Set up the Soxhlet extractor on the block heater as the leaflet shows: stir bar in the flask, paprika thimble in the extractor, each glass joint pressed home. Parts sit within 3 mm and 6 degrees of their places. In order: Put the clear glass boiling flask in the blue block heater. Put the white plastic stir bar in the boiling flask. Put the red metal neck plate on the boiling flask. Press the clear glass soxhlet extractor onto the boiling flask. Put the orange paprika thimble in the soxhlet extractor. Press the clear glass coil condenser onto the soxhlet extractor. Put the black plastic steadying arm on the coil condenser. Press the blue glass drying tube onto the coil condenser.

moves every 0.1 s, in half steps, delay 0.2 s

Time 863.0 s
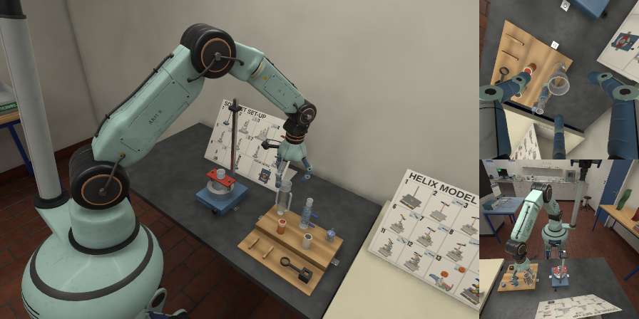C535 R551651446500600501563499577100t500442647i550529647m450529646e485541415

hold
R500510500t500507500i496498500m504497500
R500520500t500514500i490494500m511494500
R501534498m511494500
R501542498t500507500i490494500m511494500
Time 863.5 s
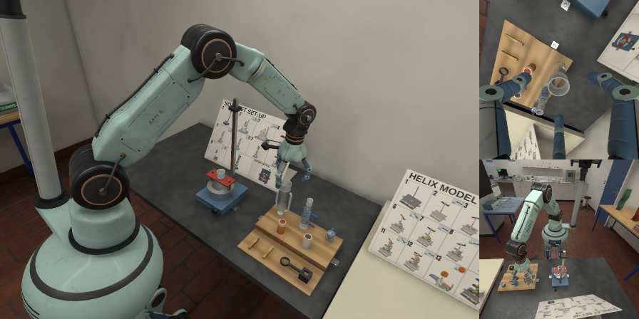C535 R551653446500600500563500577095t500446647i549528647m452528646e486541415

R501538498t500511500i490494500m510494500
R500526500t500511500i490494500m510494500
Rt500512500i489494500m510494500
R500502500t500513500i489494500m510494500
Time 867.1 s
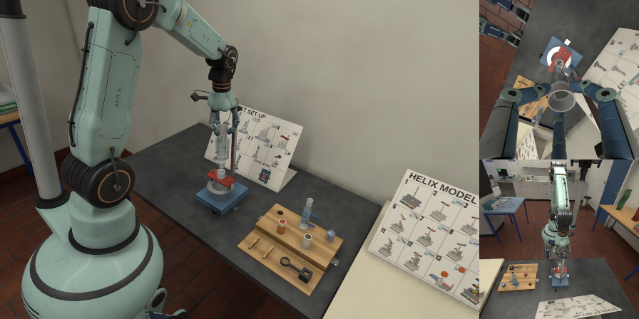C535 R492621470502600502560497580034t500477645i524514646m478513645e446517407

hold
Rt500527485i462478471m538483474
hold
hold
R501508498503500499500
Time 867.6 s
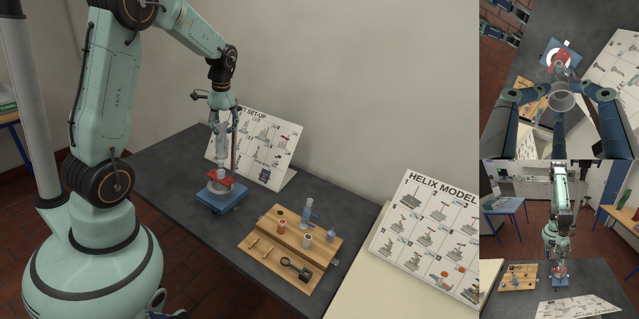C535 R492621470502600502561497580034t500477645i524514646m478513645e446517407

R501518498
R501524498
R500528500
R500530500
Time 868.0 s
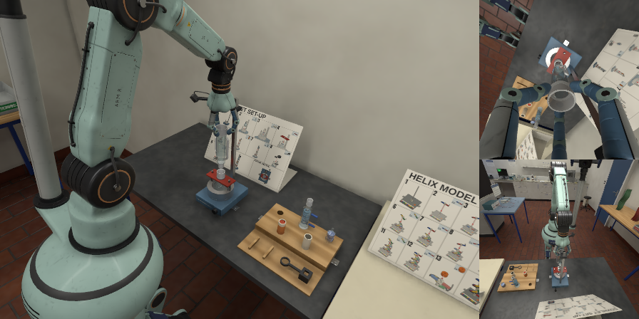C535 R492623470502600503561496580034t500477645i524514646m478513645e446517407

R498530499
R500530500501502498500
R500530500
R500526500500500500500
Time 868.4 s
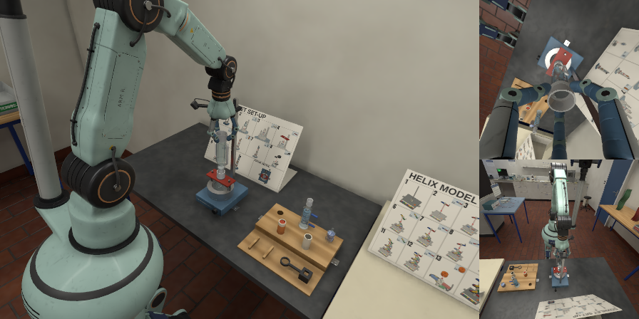C535 R492629470502600503561496580034t500477645i524514646m478513645e448518410

R500520500
R498522499
R500526500t500527484i462478473m535479474
R500526500
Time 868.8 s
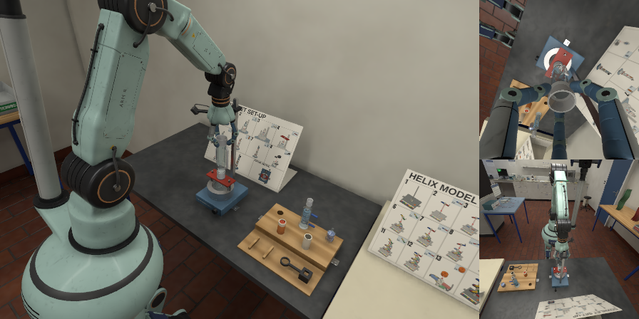C535 R492633470503600504561495579034t500478645i524514646m478513645e449519412

R500522500
R500514500
R500504500
R500496500
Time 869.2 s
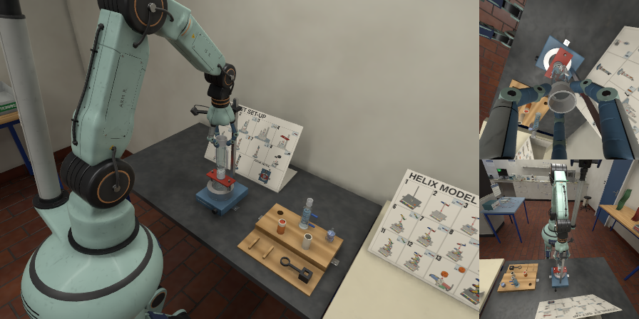C535 R492634470503600504561495579034t500478644i524514645m478513644e450519412

R500488500
R500488500
hold
hold
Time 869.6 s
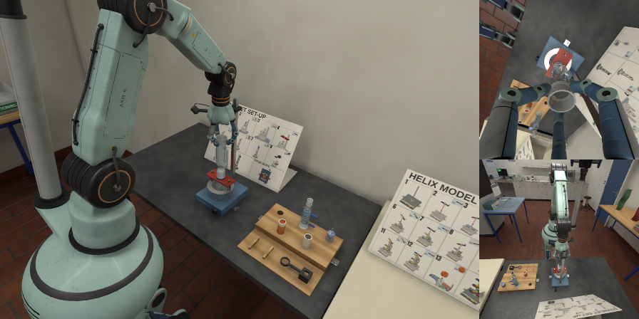C535 R492632470502600504561496579034t500478644i524514646m478512645e449519411

hold
R500502500
R500506500
R500506500
R500506500
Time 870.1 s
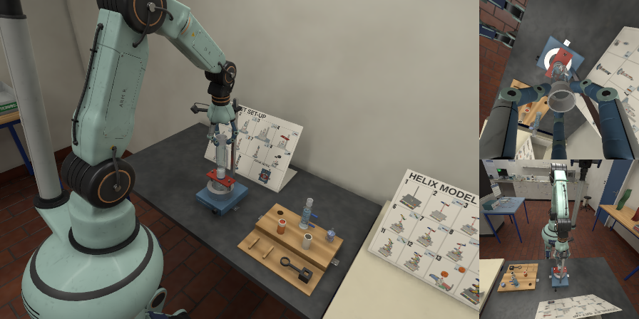C535 R492632470502600504561496579034t500478644i524514646m478512645e449519411

hold
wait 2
Rt500522489i470482482m528485483
R500498500501500498500t500508497i489493496m511494496
R499486497505500496500t500499500i501500500m499500500
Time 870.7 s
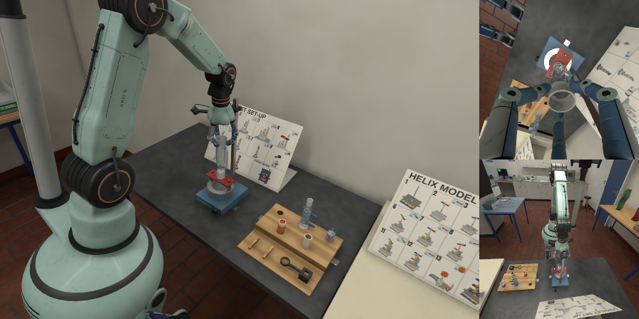C535 R492633470502600504561496579034t500478644i524514646m478512645e449519412

R500472496509500494500t500497500i502501500m498501500
R508452491513500489500t500496500i504502500m497502500
R516440482519502484500t500481501i514508500m485509500
R531454468521502480500t500476502i518511500m480512501
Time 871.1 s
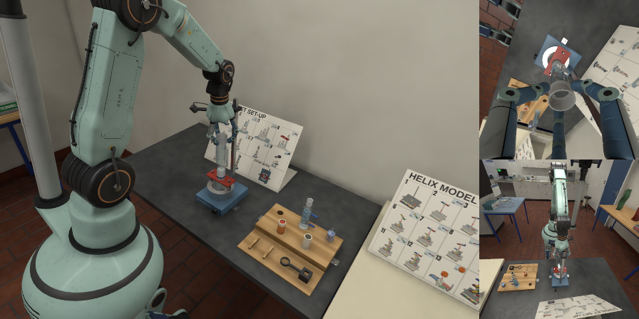C535 R492629470506599508561490579040t500475645i526515646m475513646e447518409

R547482454519500476500t500481501i514508500m484510501
R562516444517500473500
R568542438515502472500t500497500
R572556436511504470500m499500500
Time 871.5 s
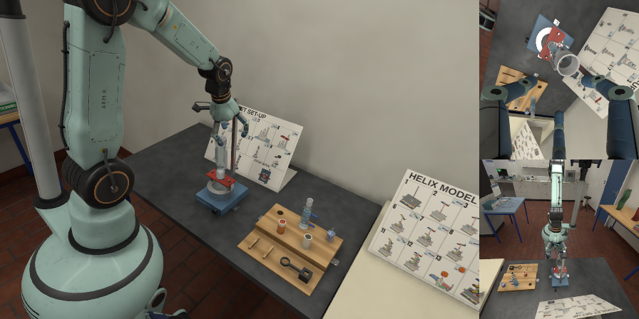C535 R501622462521595523558469575081t500452646i542524646m458524647e439513397

R569558437507504469500
R569560437500502472500
R569560437494502480500
R558550446491502492500
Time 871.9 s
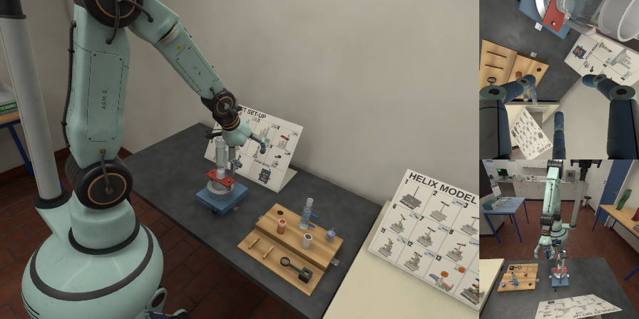C535 R516633450541586530551451571083t500450647i543525646m457525647e443514397

R543536460490502501500
R535528470490502505500
R532528470489504507500
R541536464488504512500
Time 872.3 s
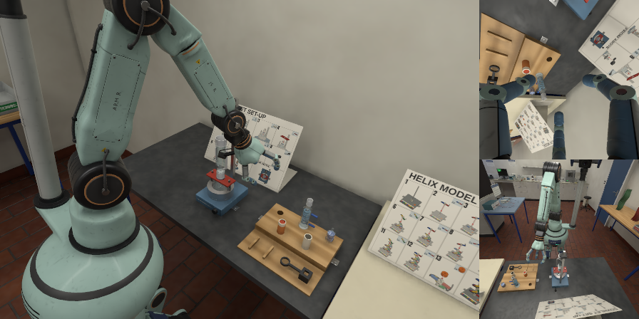C535 R527642440546586523549454574083t500450647i543525646m457525647e453517402

R556552454486502519500
R564568448483502527500
R563580450484502530500
R554582458485502528500
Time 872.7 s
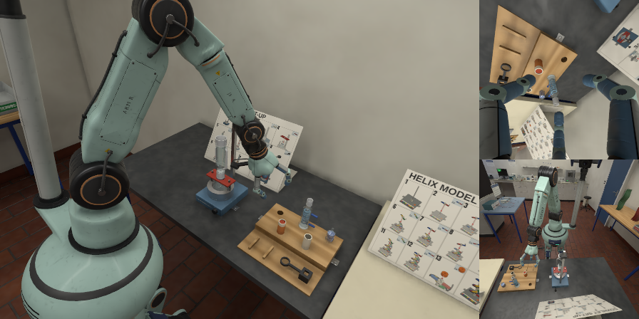C535 R537652432535593514555467577084t500450647i543525646m457525647e465523405

R539580470488502528500
R524570480490502529500
R513548489493502526500
R507526497496502519500
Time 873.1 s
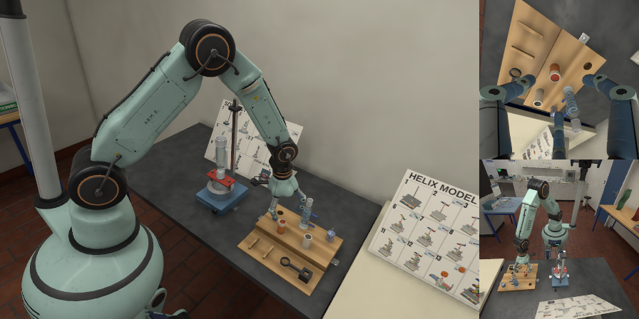C535 R547670423514599503561489578084t500450647i543525646m457525647e485537407

R502512501498502511500
R500504500500500504500
hold
R500500500
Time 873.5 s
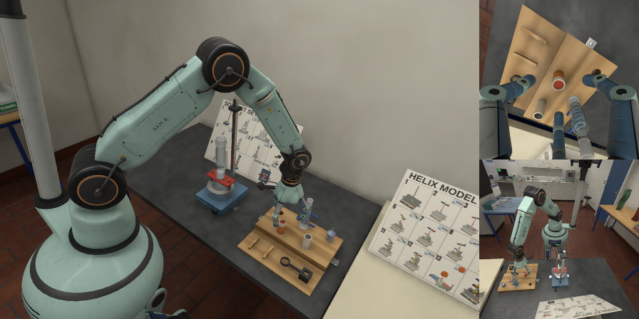C535 R548675423501600500563499578084t500450647i543525646m457525647e493546408

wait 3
R500508500t500511500i491495500m509495500
R500516500t500512500i489494500m511494500
R499528502t500512500i489494500m511494500
R499536502t500512500i490494500m511494500
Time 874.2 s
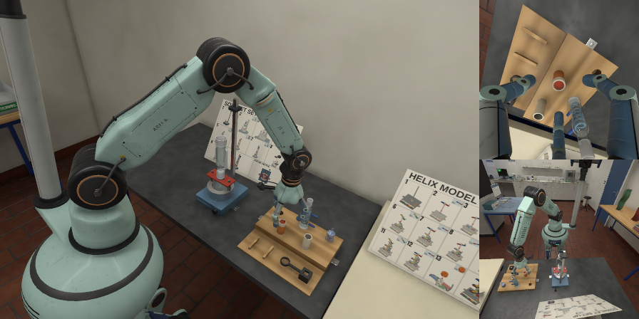C535 R548676422501600500563499578080t500452647i542524646m458524647e494547408

R500532500t500512500i490494500m511494500
R500520500t500512500i490494500m511494500
Rt500512500i490494500m511494500
R500502500t500511500i490494500m511494500
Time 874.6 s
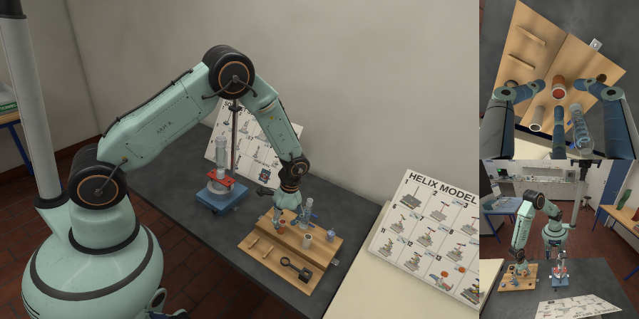C535 R548682423501600500563499578049t500469647i529516647m472516647e497551409

Rt500505500i494497500m505497500
Rt500504500i495497500m505497500
R500492500t500503499i497499499m504498498
R500480500t500507497i492496496m509495495
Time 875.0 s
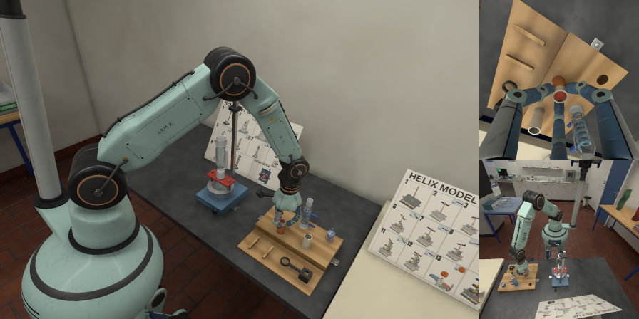C535 R548684423501600500563499578024t500481647i518510647m483510647e497552410

R500464500t500511495i487493493m514492492
R498456499t500511495i486492493
R500462500i487492493
R500474500
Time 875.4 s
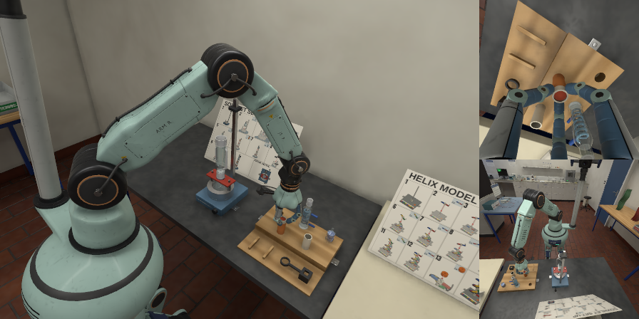C535 R548679423501600500563499578020t500483646i517510646m484509646e495549409

R500486500
hold
hold
hold
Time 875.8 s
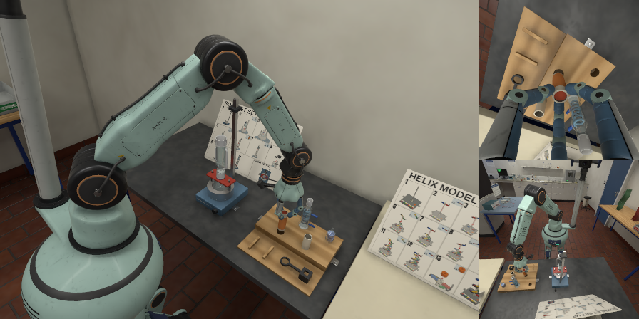C535 R548673423501600500563499578020t500483646i517510646m485509646e492545408

R499490502
R494476506
R481456516
R467440527
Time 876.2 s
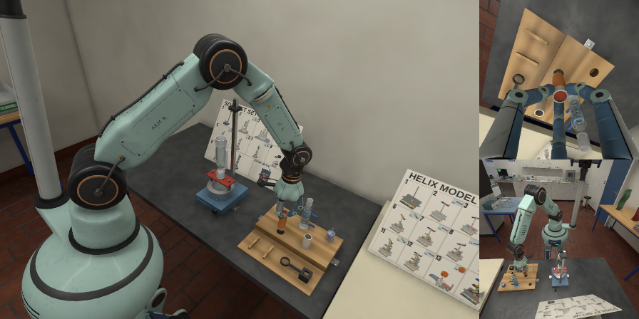C535 R548671423501600500563499578020t500483646i517510646m485509646e492544408

R456430539
R445428548502500501500
R440428553
R440428553502500501500
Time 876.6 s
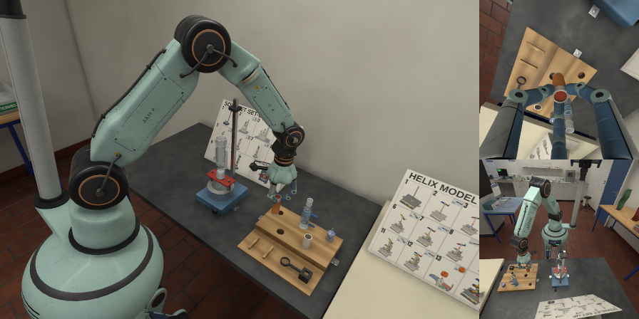C535 R540658430502600500563499578020t500483646i517510646m485509646e483536409

R440428553502500501500
R440428553
R442428554502500501500i488491493m513494494
R440428553503500502500
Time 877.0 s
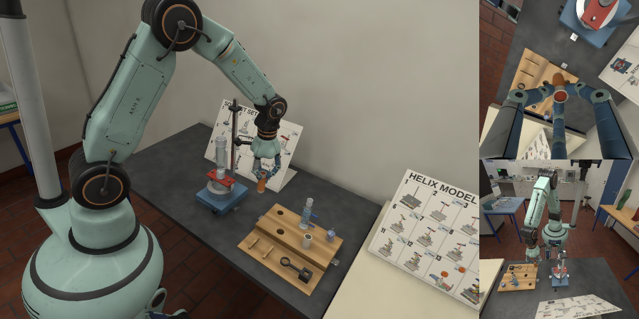C535 R526643441502600502563497578020t500483646i517510646m485509646e468526409

R440428553
R440428553502500501500
R442428554502500501500
R442428554
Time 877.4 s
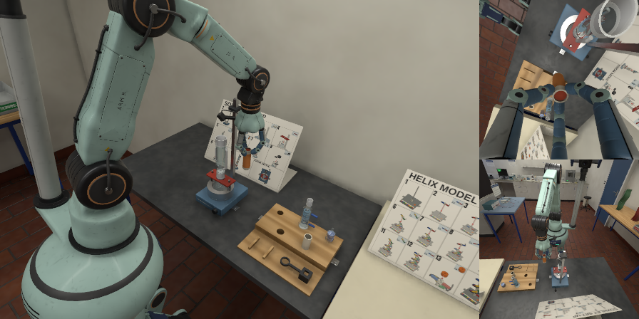C535 R512625453502600503563496578020t500483646i517509646m485509646e452518405

R442430554503500502500
R443434552
R450448544
R459466536502500501500
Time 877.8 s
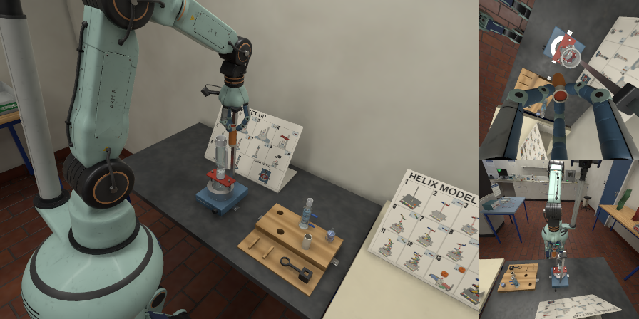C535 R500611463502600505563495577020t500483646i517509646m485509646e445515402

R477488523
R488506512
R495510504
hold
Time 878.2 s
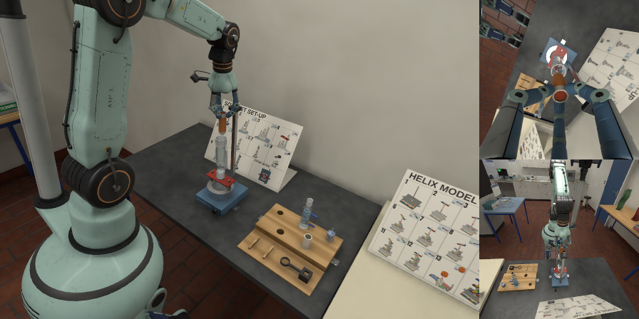C535 R493606470502600505563495577020t500483646i517509646m485509646e442514401

R500502500
Rt500510495m511493494
hold
hold
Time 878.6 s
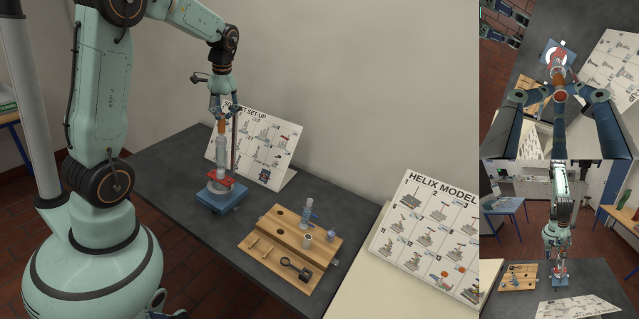C535 R492607470502600506563495577020t500483646i517509646m485509646e442515402

hold
R500510500502500501500
R500524500
R500546500
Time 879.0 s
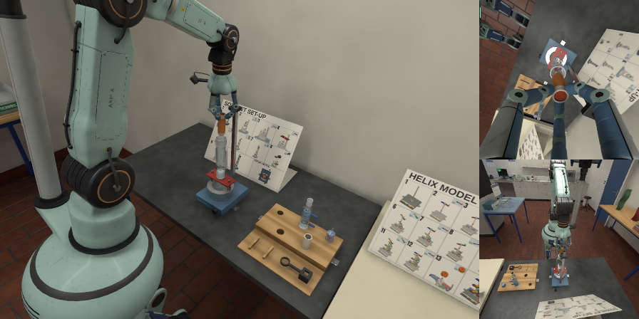C535 R492607470501600506563495577020t500483646i517509646m485509646e442515402

R500562500
R500564500501500498500
R500558500
R498544499
